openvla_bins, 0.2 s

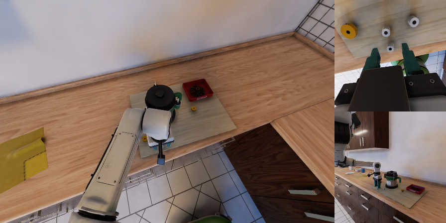R -26 148 554, 0 52 86, 97 -22 13, 48. Base. Head -14 59. Camera 600, 0 -52 -86

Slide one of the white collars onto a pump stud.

128 134 138 128 128 128 96 128 128 128 128 128
